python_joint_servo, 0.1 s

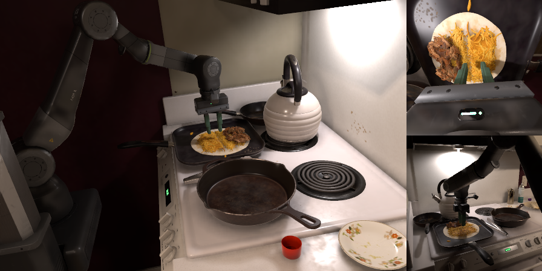R joints 64 46 68 0 65 -69, 254 -558 69, 0 -2 -100, -9 100 -2, 30. Torso joints 489. Camera -803 -416 557, 90 -8 -43, -14 -98 -10
arm.servo_j([1.121, 0.796, 1.195, -0.008, 1.134, -1.212])
arm.gripper.move(0.030)
torso.move(0.489)

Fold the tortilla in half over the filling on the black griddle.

arm.servo_j([1.092, 0.710, 1.359, -0.016, 1.041, -1.179])
arm.gripper.move(0.035)
